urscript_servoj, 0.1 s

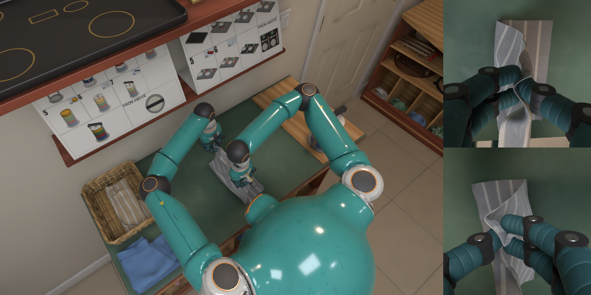R joints 104 39 -77 120 99 -91 9, 312 -35 189, 1 -13 -99, -5 99 -13, 0, tips 0 -16 143, 12 -6 143, -12 -6 144. L joints 94 28 -65 76 89 -90 161, 503 -33 189, 1 -14 -99, 8 -99 14, 0, tips 0 8 144, 12 -5 147, -12 -4 145. Torso joints 479. Base. Camera -70 280 1148, 48 -29 -83, -55 -84 -3
servoj([1.8125, 0.6786, -1.3503, 2.0956, 1.7259, -1.5889, 0.1631]) # right
rq_move(255) # right
set_thumb([0.000, -0.016, 0.143]) # right
set_index([0.012, -0.006, 0.143]) # right
set_middle([-0.012, -0.006, 0.144]) # right
servoj([1.6459, 0.4907, -1.1274, 1.3278, 1.5521, -1.5632, 2.8182]) # left
rq_move(255) # left
set_thumb([0.000, 0.008, 0.144]) # left
set_index([0.012, -0.005, 0.147]) # left
set_middle([-0.012, -0.004, 0.145]) # left
set_torso([0.479])
set_base([0.000, 0.000, 0.0000])

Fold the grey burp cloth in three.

servoj([1.8237, 0.7125, -1.3370, 2.1148, 1.7510, -1.6089, 0.1524]) # right
set_thumb([0.000, 0.007, 0.131]) # right
set_index([0.012, -0.023, 0.132]) # right
set_middle([-0.012, -0.023, 0.132]) # right
servoj([1.6654, 0.4701, -1.1162, 1.3043, 1.5596, -1.5700, 2.8213]) # left
set_thumb([0.000, -0.020, 0.127]) # left
set_index([0.012, 0.019, 0.133]) # left
set_middle([-0.012, 0.016, 0.134]) # left
